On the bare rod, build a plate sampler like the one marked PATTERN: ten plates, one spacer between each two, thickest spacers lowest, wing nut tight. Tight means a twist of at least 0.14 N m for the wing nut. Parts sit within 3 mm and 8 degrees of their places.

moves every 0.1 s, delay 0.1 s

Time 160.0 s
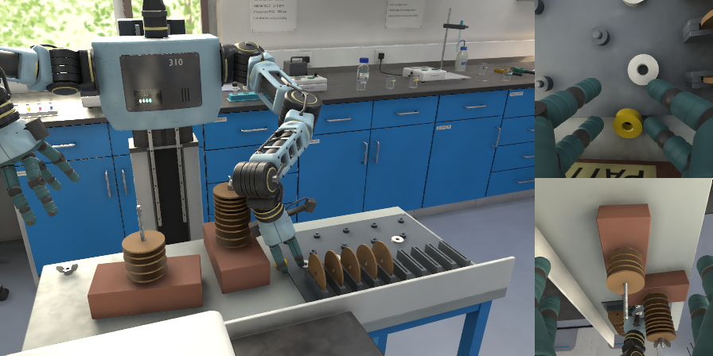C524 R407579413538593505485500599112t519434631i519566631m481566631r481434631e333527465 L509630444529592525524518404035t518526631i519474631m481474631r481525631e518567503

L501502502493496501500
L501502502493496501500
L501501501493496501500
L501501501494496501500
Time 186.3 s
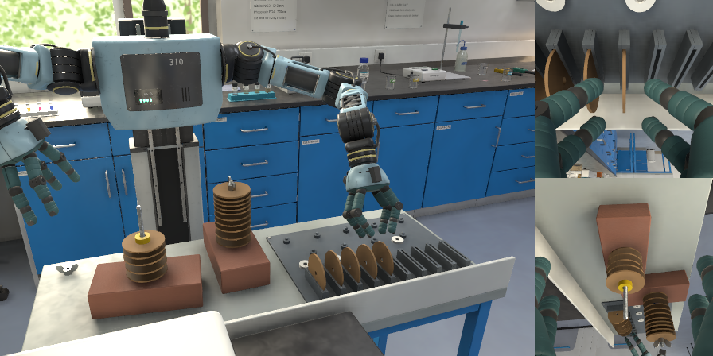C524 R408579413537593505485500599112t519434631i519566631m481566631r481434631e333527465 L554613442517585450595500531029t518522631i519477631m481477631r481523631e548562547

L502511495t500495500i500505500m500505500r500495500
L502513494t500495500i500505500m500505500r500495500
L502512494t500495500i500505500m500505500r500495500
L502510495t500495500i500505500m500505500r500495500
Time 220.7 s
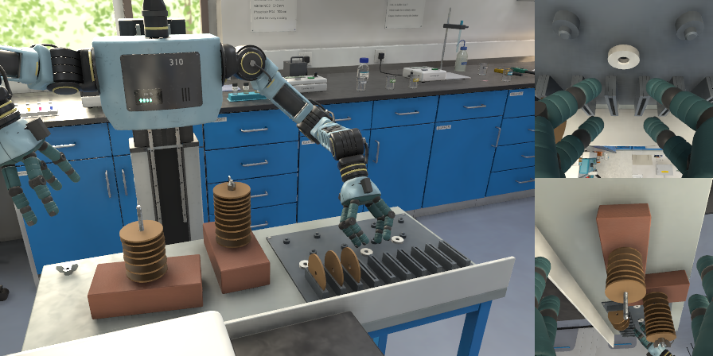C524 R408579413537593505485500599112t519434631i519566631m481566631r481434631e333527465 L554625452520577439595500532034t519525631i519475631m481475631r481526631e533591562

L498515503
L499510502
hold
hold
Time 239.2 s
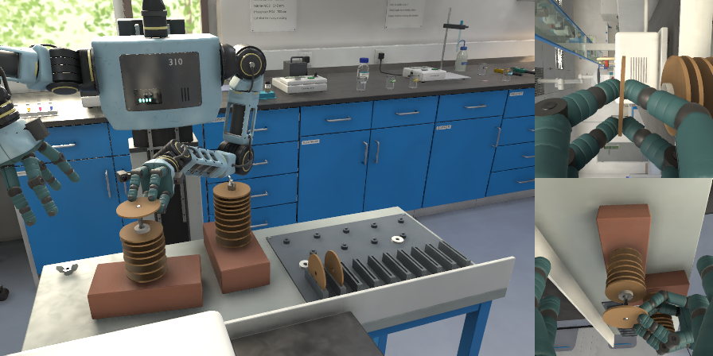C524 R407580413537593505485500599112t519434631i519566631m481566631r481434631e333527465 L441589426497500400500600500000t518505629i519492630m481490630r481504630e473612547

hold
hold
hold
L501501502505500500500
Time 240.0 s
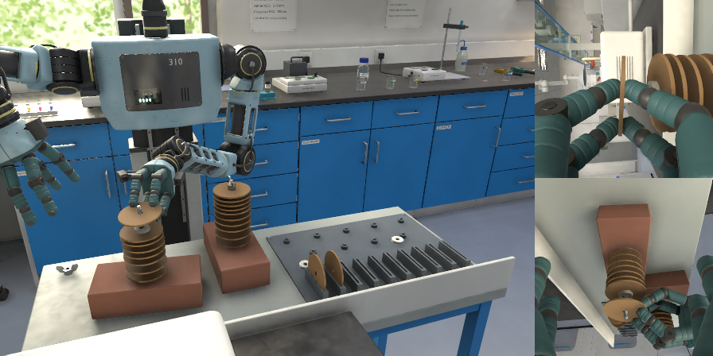C524 R407579413537593505485500599112t519434631i519566631m481566631r481434631e333527465 L442592426497512401500599512000t518505629i519492630m481490630r481504630e474612545

L500506501514500499500
L500503501510500500500
L500501501505500500500
hold
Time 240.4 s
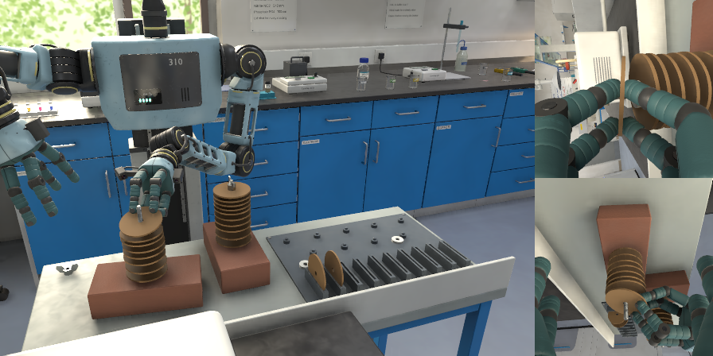C524 R407580413537593505485500599112t519434631i519566631m481566631r481434631e333527465 L441594426497527404501596527000t518506629i519492630m481490630r481504630e474611541

hold
hold
L501497505t500495498i500510495m500511495r500488494
L501494511t500499500i500499500m500499500r500499500
L502488520t500502500i500498500m500498500r500502500
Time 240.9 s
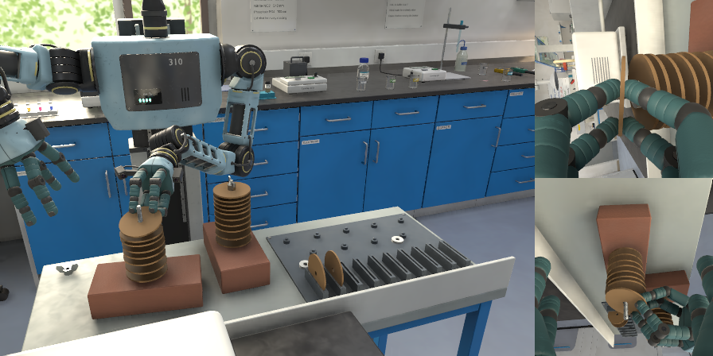C524 R407580413537593505485500599112t519434631i519566631m481566631r481434631e333527465 L441594426497528404501596528000t518506630i519492630m481490630r481504630e474611541

L503479528t500504500i500496500m500496500r500504500
L507464531500503497500t500512500i500490500m500490500r500515499
L514453528502507493500t500517501i500486501m500486501r500519500
L525456520504513486500i500488501m500489501r500516500
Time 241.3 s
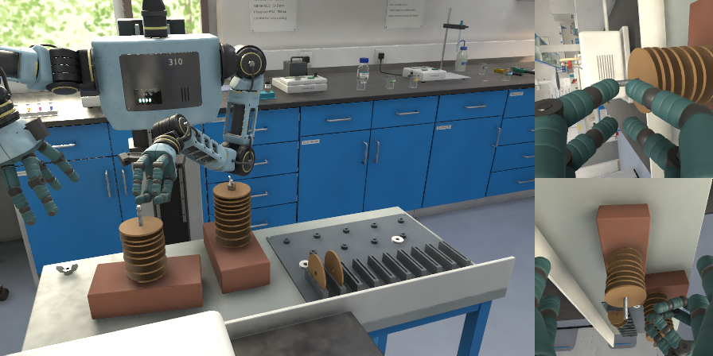C524 R407579413538593505485500599112t519434631i519566631m481566631r481434631e333527465 L442585435496528404503596528013t518514630i519485630m481483630r481513631e475612543

L535467513506518480500t500508501
L542477510506522476500
L545481510507524475500i500498500
L548483511507524475500
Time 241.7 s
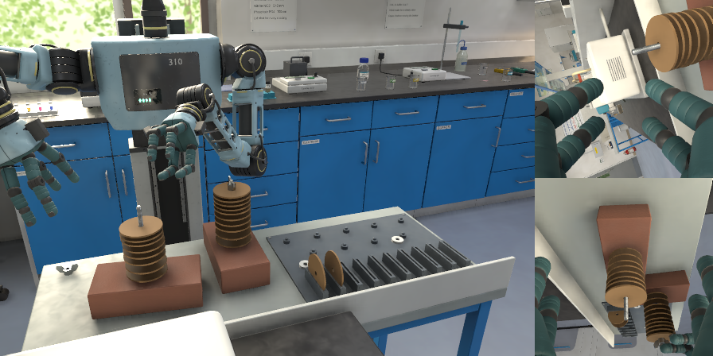C524 R407580413537593505485500599112t519434631i519566631m481566631r481434631e333527465 L454574440483537409531590531033t518525631i519476631m481475631r481525631e491609534

L552485511507524475500
L556488511507524475500
L561491512507524475500
L567496513507524475500
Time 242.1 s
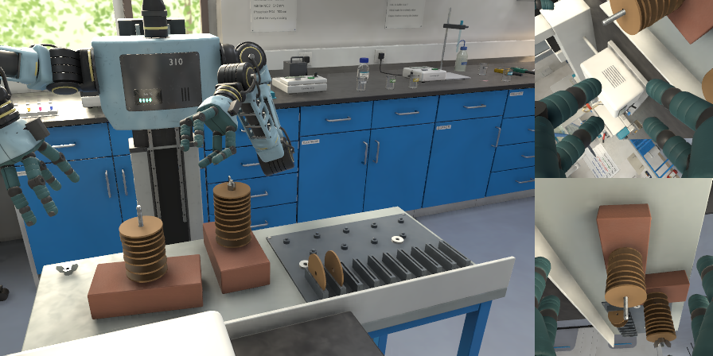C524 R407580413538593505485500599112t519434631i519566631m481566631r481434631e333527465 L469570444473550418561575526034t518525631i519475631m481475631r481525631e505604530

L572500514507524475500
L576506515507522477500e544475515
L578511516506520478500e538479520
L578517516505518480500e532482524
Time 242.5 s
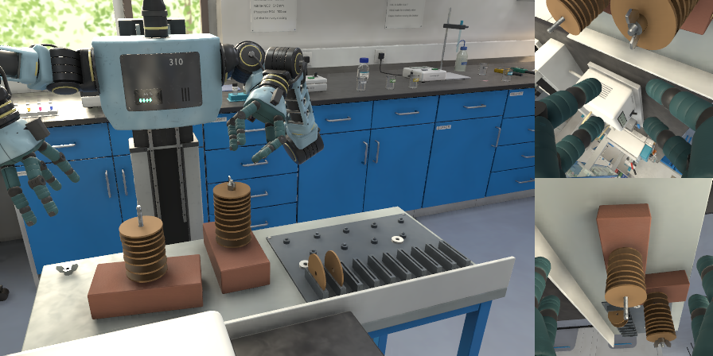C524 R407579413537593505485500599112t519434631i519566631m481566631r481434631e333527465 L493571449468566432585552510034t518525631i519475631m481475631r481525631e523595532

L577522516505517482500e527484525
L576527516505516483500e523485526
L574531515505514484500e519486524
L572535515504513485500e517487523
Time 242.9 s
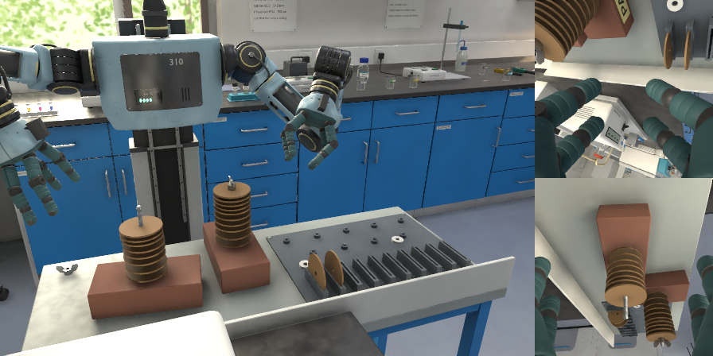C524 R408579413537593505485500599112t519434631i519566631m481566631r481434631e333527465 L523580455471578444595529490034t518525631i519475631m481475631r481525631e534588544

L571537515504512486500e514488520
L570540515504512486500e512489517
L568542515504511486500
L566544515503510487500
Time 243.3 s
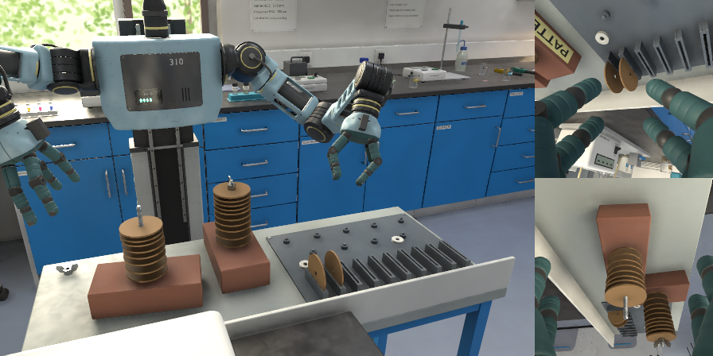C524 R408579413537593505485500599112t519434631i519566631m481566631r481434631e333527465 L544592460475584451596516478034t518525631i519475631m481475631r481525631e538585549

L564546514503509488500
L557550511503508489500
L547552508502506491500
L528549502501504494500
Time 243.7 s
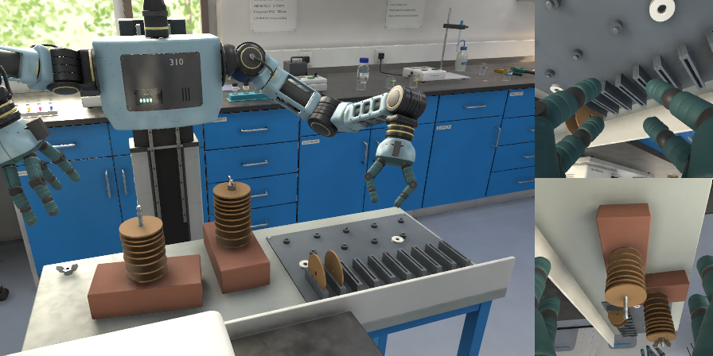C524 R408579413537593505485500599112t519434631i519566631m481566631r481434631e333527465 L566608465480588458594505466034t518525631i519475631m481475631r481525631e540582551

L512541499
L502525498
L500512499500499498500
hold
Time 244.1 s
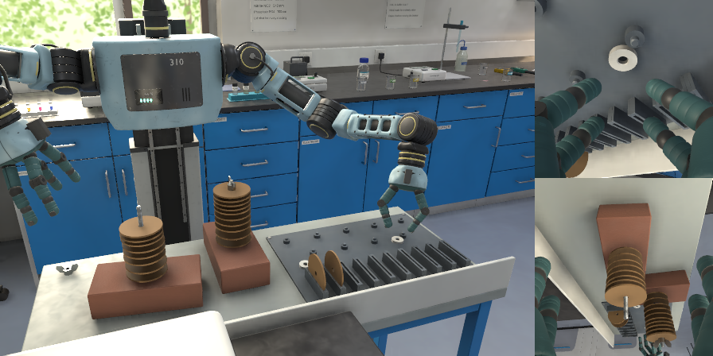C524 R408579413537593505485500599112t519434631i519566631m481566631r481434631e333527465 L574623465482590459593501462034t518525631i519475631m481475631r481525631e539583550

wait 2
L499499501
hold
L499502501
L499508502
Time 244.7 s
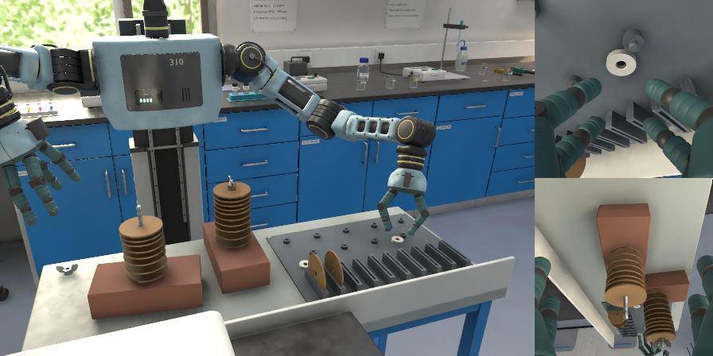C524 R408579413537593505485500599112t519434631i519566631m481566631r481434631e333527465 L574624465484590459593500463034t518525631i519475631m481475631r481525631e539584550

L498513502
L498516502
L498513502
hold
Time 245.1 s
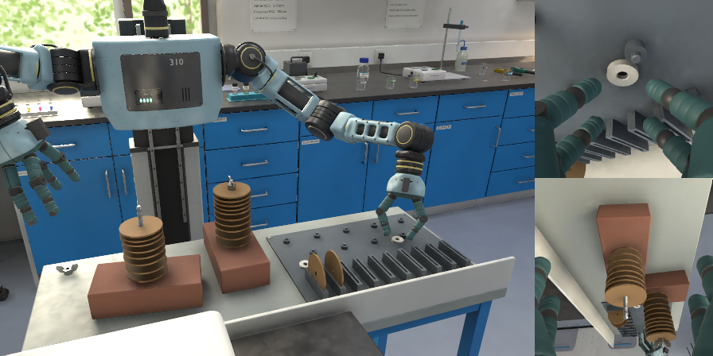C524 R408579413537593505485500599112t519434631i519566631m481566631r481434631e333527465 L573628465484590459593500463034t518525631i519475631m481475631r481525631e538585550

hold
hold
Lt500488500i500511500m500512500r500489500
hold
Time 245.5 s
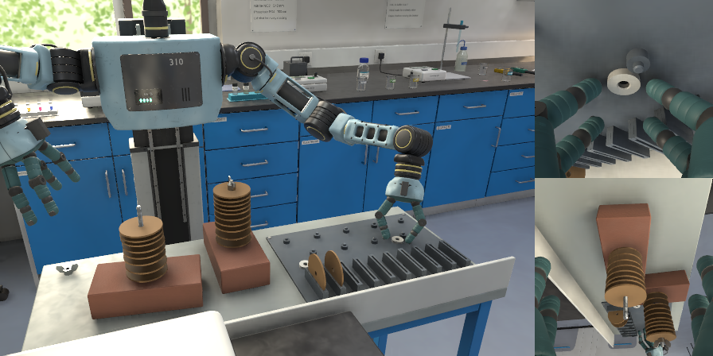C524 R408579413537593505485500599112t519434631i519566631m481566631r481434631e333527465 L573630465484590459593500463034t518525631i519475631m481475631r481525631e538585550

Lt500488500i500512500m500512500r500488500
Lt501496498i500507498m500507498r500494498
Lt501496497i500508496m500504497r500496497
Lr500498498
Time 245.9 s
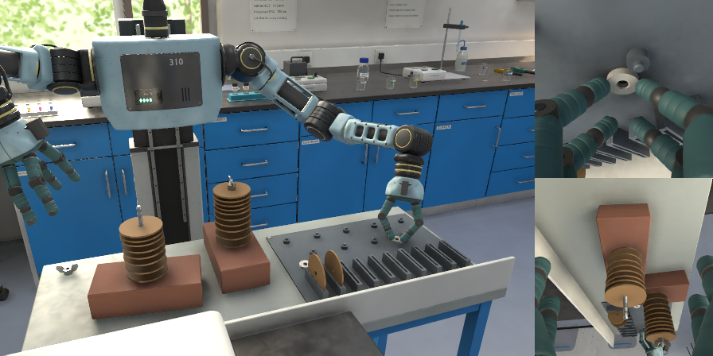C524 R408579413537593505485500599112t519434631i519566631m481566631r481434631e333527465 L573629465484590459593500463019t518516632i519482632m481488630r481513630e538585550

L500499501t500492498i500511497m500505498r500495499
L500498501
L500490502t500494499i500508499m500505499r500495499
L500478503t500494498i500509497m500505499r500495498
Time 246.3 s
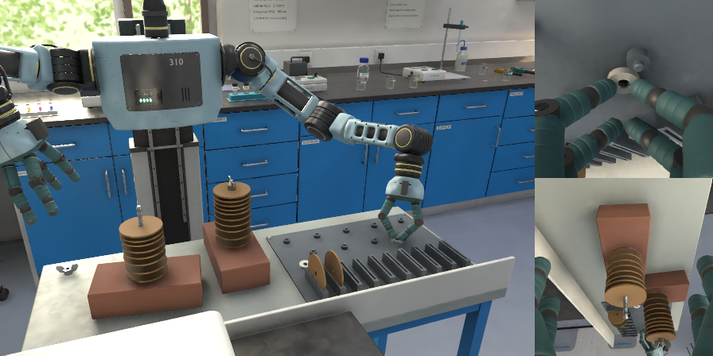C524 R408579413537593505485500599112t519434631i519566631m481566631r481434631e333527465 L573629465484590459593500463010t519512630i519487630m481493628r481508629e538585550

L497461503t500493498i500510496m500505499r500495498
L489446502i500511495m500505498r500495498
L475442497501501500500t500492497i500513495m500506497r500494497
L458446489501502500500t500491496i500514494m500507496r500493496
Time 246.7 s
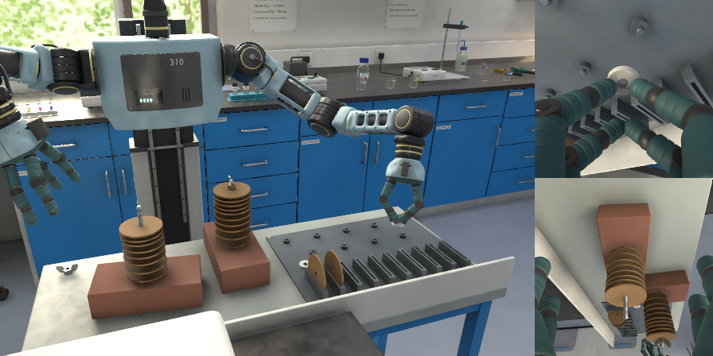C524 R408579413537593505485500599112t519434631i519566631m481566631r481434631e333527465 L572615466484590459593500463009t519512631i519487630m481494628r481507628e540583552

L445453482501503500500t500490496i500515494m500508496r500491496
L439458478501504500500i500516493m500509496r500490496e495501476
L436460478t500489495i500518492m500510495r500489495
L435461478501504500500t500488494i500519491m500511494r500488494e496493469
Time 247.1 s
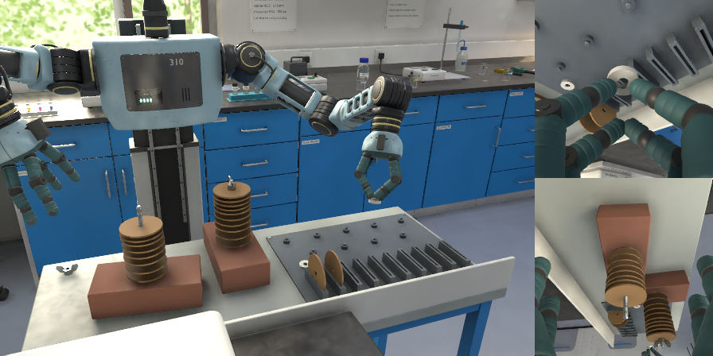C524 R408579413537593505485500599112t519434631i519566631m481566631r481434631e333527465 L551597458484591461592499460009t519512630i519487630m481495628r481506628e540581546

L434462478t500487494i500520490m500512493r500488493e499486468
L434464477501504500500t500486494i500521490m500513493r500486493e500480467
L434466477t500486493i500523488m500514492r500485492e499477464
L433468477501504501500t500485492i500524487m500515491r500484491e495476461
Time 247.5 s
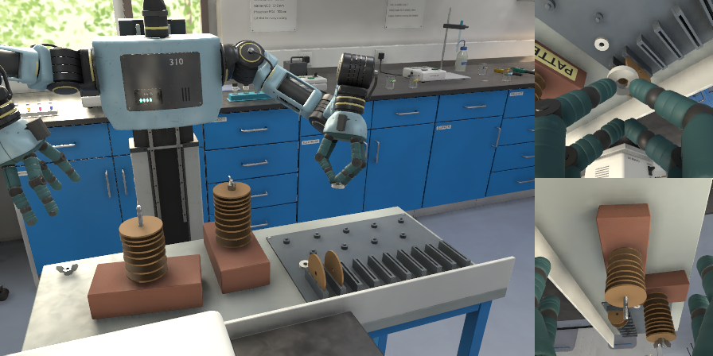C524 R408579413537593505485500599112t519434631i519566631m481566631r481434631e333527465 L531586451484591463590499457009t519512630i519486631m481495628r481506628e540577538

L432470477501504501500t500484492i500525486m500516490e490477459
L430473476501504501500t500483492i500526486m500517490r500483490e485475456
L429477476500503500500i500527485m500518489r500481489e479477455
L429481475500503500500t500482491i500528484m500519488r500480488
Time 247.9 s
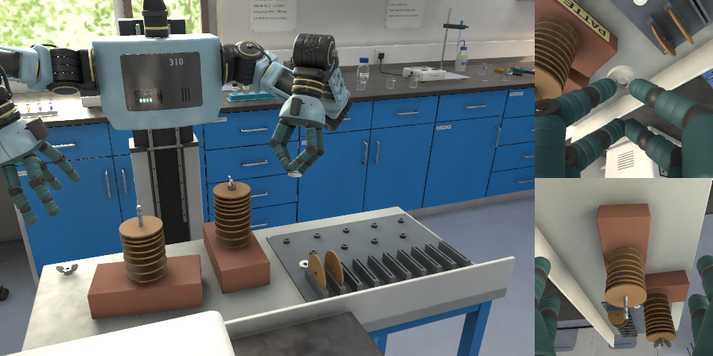C524 R408579413537593505485500599112t519434631i519566631m481566631r481434631e333527465 L504576440482592466588500453009t519512630i519486631m481495627r481506628e536567520

L428484475500504500500
L427487475501504500500
L427490475501504500500
L427492475500503499500
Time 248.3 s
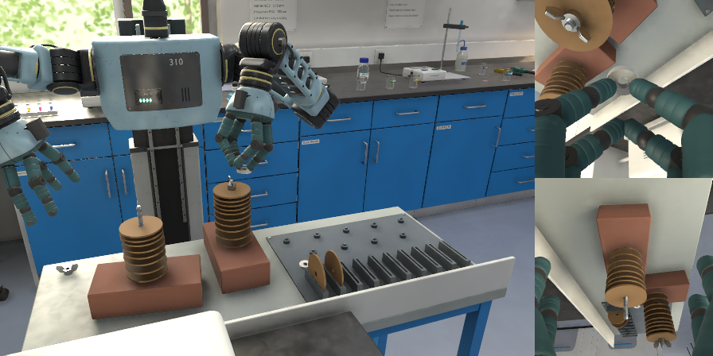C524 R407579413537593505485500599112t519434631i519566631m481566631r481434631e333527465 L483572432481593468587500450009t519512630i519486631m481495627r481506628e526563507

L426495475500503499500
L426497476500503499500
L430503477500503500500
L437510480500503500500
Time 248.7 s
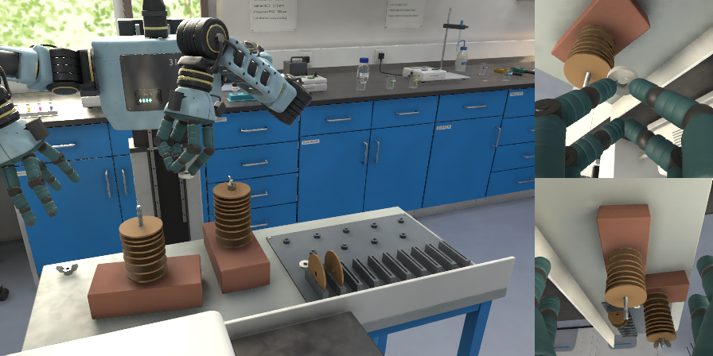C524 R407580413537593505485500599112t519434631i519566631m481566631r481434631e333527465 L454571421481594471584500446009t519512630i519486631m481495627r481506628e504555493

L450518484
L467523490
L482521495
L493513499
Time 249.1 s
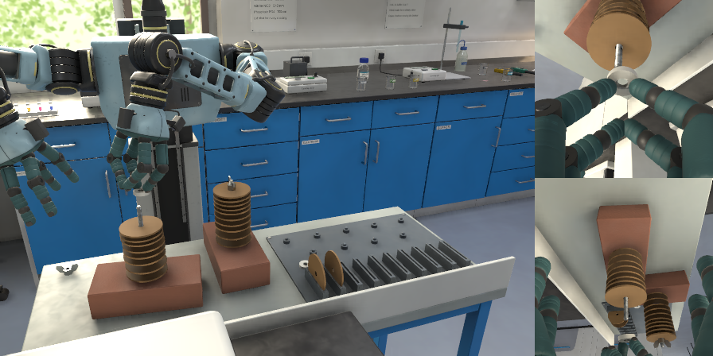C524 R407580413537593505485500599112t519434631i519566631m481566631r481434631e333527465 L441577416481594472583500445009t519512630i519486631m481495627r481506628e493554490

Lt499485493i500524487m500515491r500484491
Lt499490496i500516493m500507497r500493496
Lt500493497i500512495m500504498r500496498
hold
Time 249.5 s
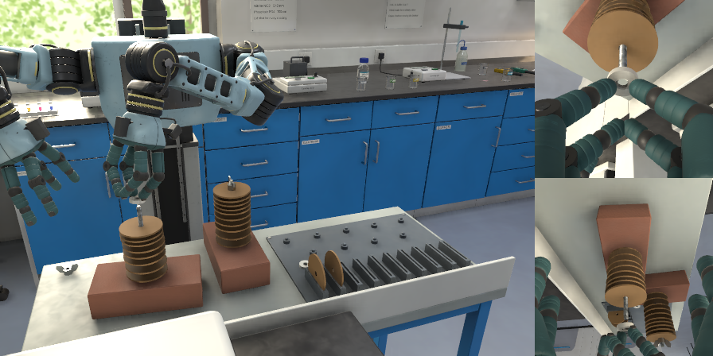C524 R407579413537593505485500599112t519434631i519566631m481566631r481434631e333527465 L440579416481594471584500445009t518512630i519486631m481495628r481507628e492556490

hold
L501500501502500499500t500492497i500513494
L500501501504500498500
L500501500505500497500
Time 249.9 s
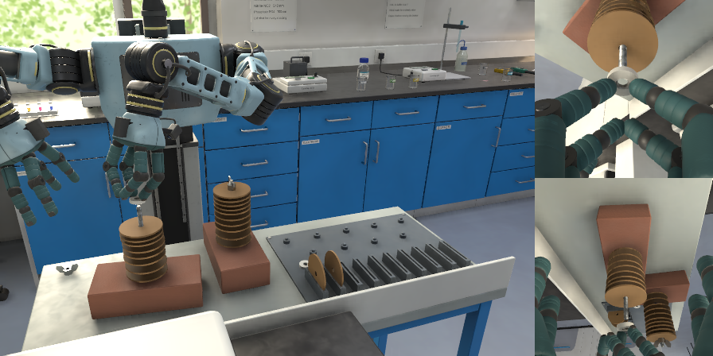C524 R407579413537593505485500599112t519434631i519566631m481566631r481434631e333527465 L439579416481594473583501445009t519512630i519486630m481494628r481507628e491555490

L500501500505500496500
L500501500505500496500
L500502501505500497500
L500503502504500498500
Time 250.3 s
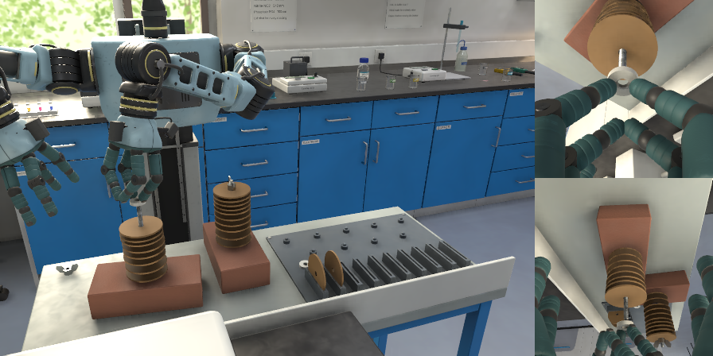C524 R407580413537593505485500599112t519434631i519566631m481566631r481434631e333527465 L439580415485596478584501445009t519512630i519487630m481494628r481507628e487552489

L501505502
L501506502
L501506502
L501507502
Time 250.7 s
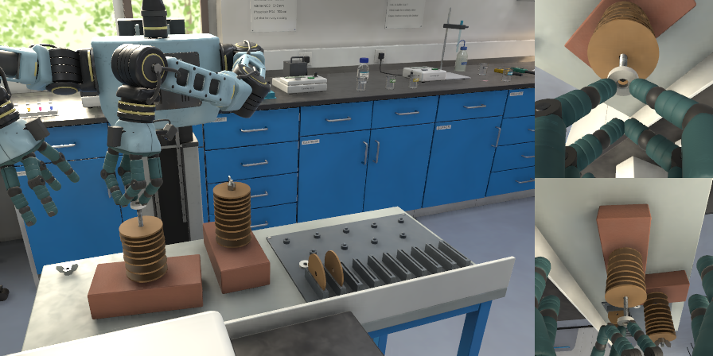C524 R407579413537593505485500599112t519434631i519566631m481566631r481434631e333527465 L439582415486597481583501445009t519512630i519487630m481494628r481507628e485551489

L501508502
L501512501
L501515501
L501518502
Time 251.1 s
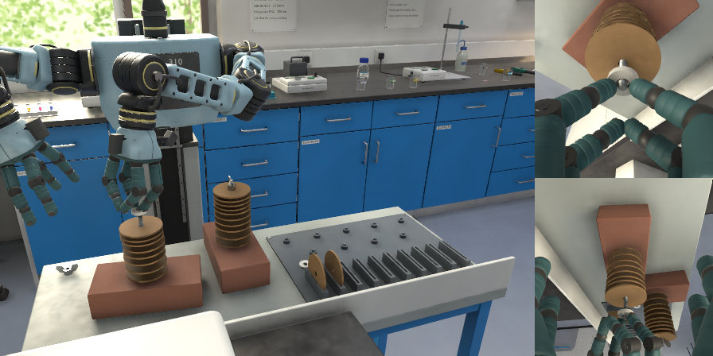C524 R407579413537593505485500599112t519434631i519566631m481566631r481434631e333527465 L439586415486597481584501445009t519512630i519487630m481494628r481507628e485553489

L501517502
L501511502
hold
L500501502
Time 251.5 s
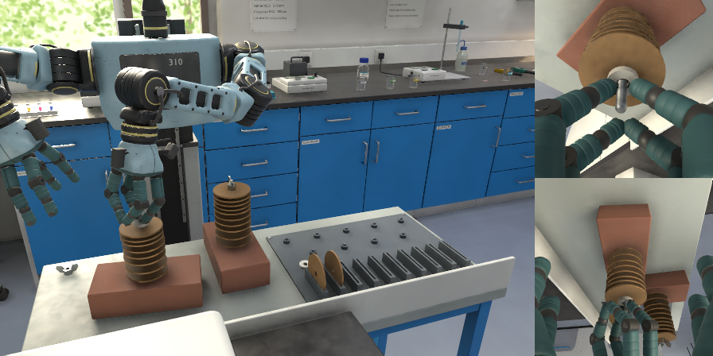C524 R407580413537593505485500599112t519434631i519566631m481566631r481434631e333527465 L439591415486597481584501445009t519512630i519487630m481494628r481507628e486556490

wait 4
Lt500494498i500510496m500503499r500497499
Lt500502499i500501498m500494501r500506501
Lt500511501i500491500m500484503r500516503
Lt500514501i500487501m500481503r500518503
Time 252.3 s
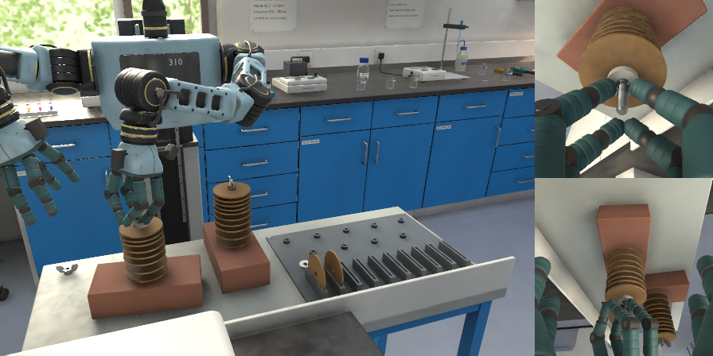C524 R407580413537593505485500599112t519434631i519566631m481566631r481434631e333527465 L439591415486597481584501445010t519513630i519487630m481492628r481509629e486556490

hold
Lm500491501
hold
hold
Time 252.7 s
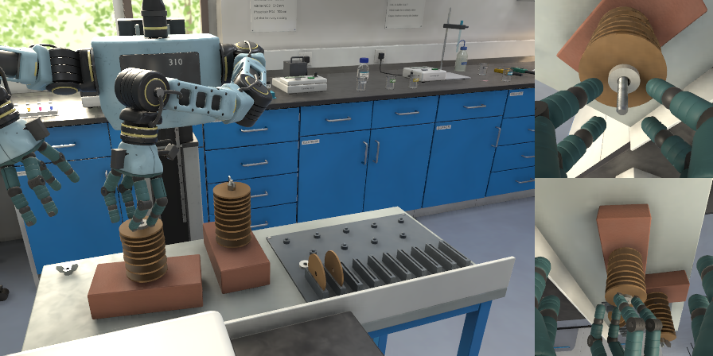C524 R407580413537593505485500599112t519434631i519566631m481566631r481434631e333527465 L439591415486597481584501445034t519526631i519475631m481476631r481524631e486556490

L502498503
L505495507
L509490513
L515482520
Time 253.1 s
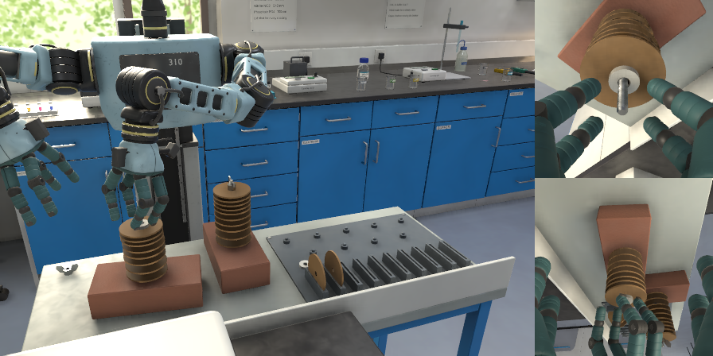C524 R407580413538593505485500599112t519434631i519566631m481566631r481434631e333527465 L440590417486597481584501445036t519526631i519474631m481474631r481525631e488557490

L524474525499498500500
L537466529498493500500
L553468528495486500500e555499514
L567476522493478501500e561499520
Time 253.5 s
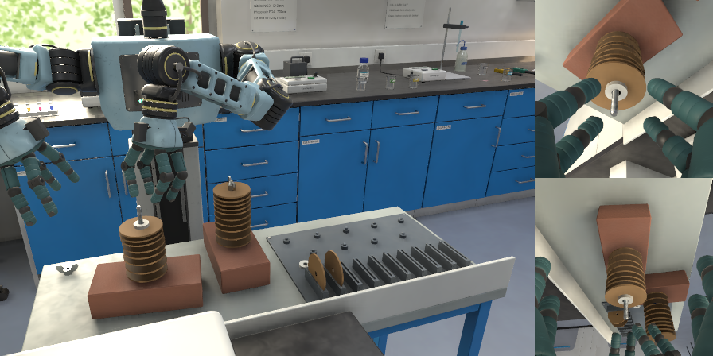C524 R407580413538593505485500599112t519434631i519566631m481566631r481434631e333527465 L449581425487597478586500449036t519526631i519474631m481474631r481525631e497559492

L576488517491473501500e562505528
L580495513491471502500e555510532
L580503512491471501500
L578512511491473501500
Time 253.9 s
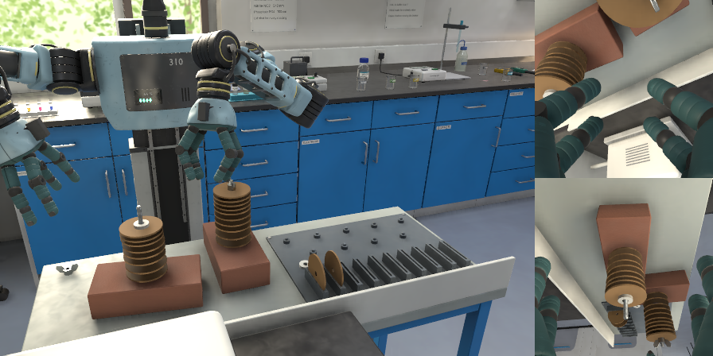C524 R407579413538593505485500599112t519434631i519566631m481566631r481434631e333527465 L475576430495593464598497479036t519526631i519474631m481474631r481525631e519561501

L576523511492475501500
L574532510492478501500
L571539510493480500500
L567543510494482500500
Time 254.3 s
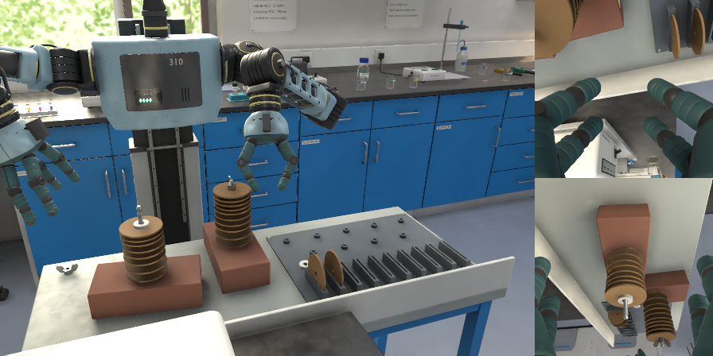C524 R407579413538593505485500599112t519434631i519566631m481566631r481434631e333527465 L502585434506589454600498509036t519526631i519474631m481474631r481525631e533567516

L562547508495483500500e516518541
L556550505495485500500
L543549500496489500500
L527545496
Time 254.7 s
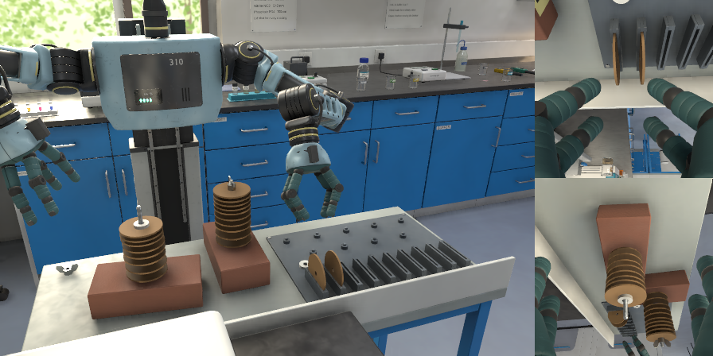C524 R408579413537593505485500599112t519434631i519566631m481566631r481434631e333527465 L525604436515585450596500529036t519526631i519474631m481474631r481525631e541574534

L512533494
L503518496
hold
hold
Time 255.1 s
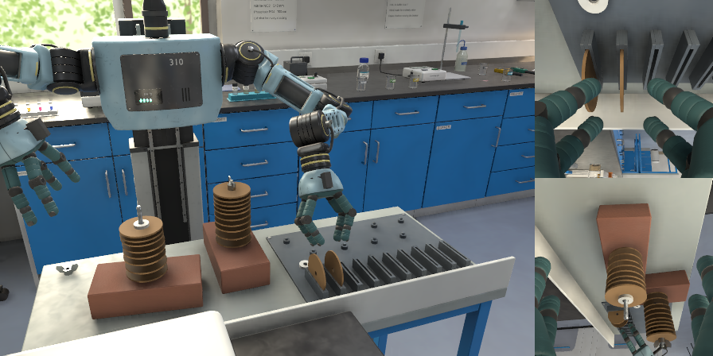C524 R408580413537593505485500599112t519434631i519566631m481566631r481434631e333527465 L528612434516585450595500531036t519526631i519474631m481474631r481525631e540576535

hold
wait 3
L498499500
hold
hold
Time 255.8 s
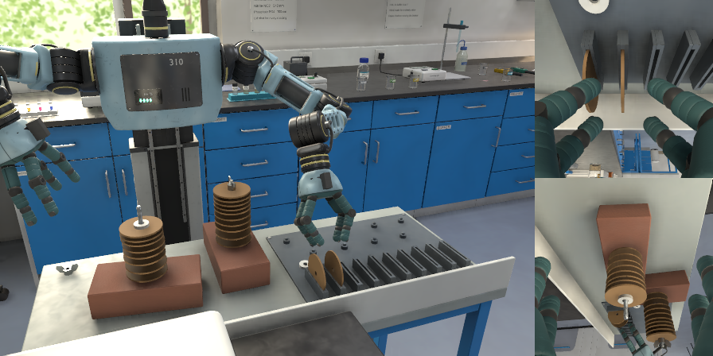C524 R408579413537593505485500599112t519434631i519566631m481566631r481434631e333527465 L528612434516585450595500531036t519526631i519474631m481474631r481525631e540576535

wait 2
L500501500t500495500i500505500m500505500r500494500
L501503499
L501507497t500495500i500505500m500505500
L502510496t500495500i500505500m500505500r500494500
